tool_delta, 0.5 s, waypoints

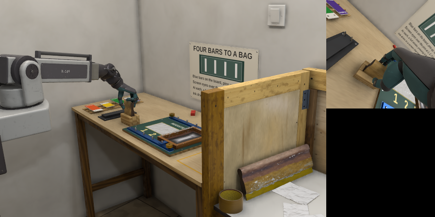R -206 545 1856, 0 100 0, 82 0 57, 42, tips 15 19 122, 24 76 123, 6 76 123, -8 32 78, -18 32 70. Base. Camera 645, -1 29 96, 100 4 0

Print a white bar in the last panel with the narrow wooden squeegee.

R500502501500500500489t500505500i500493500m500494500r500500499l500500501 B500500500
